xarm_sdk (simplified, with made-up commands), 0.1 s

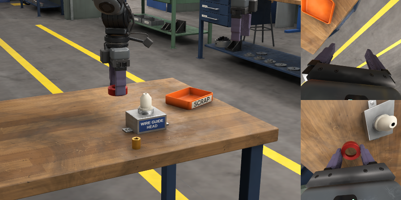R 222 -308 93, -1 0 -100, 71 -71 -1, 55. L 453 98 202, 0 0 -100, 0 100 0, 94. Base. Camera 922 -1458 491, -44 85 -31, 89 46 0
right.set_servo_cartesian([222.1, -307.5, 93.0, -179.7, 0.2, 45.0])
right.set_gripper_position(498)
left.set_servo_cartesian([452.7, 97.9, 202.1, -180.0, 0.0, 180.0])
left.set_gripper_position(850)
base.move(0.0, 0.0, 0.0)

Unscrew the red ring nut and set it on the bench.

right.set_servo_cartesian([218.9, -307.0, 50.0, -180.0, -0.2, 39.5])
right.set_gripper_position(409)
left.set_servo_cartesian([452.8, 97.8, 202.2, -180.0, 0.0, 180.0])
base.move(-0.1, 0.1, 0.0)
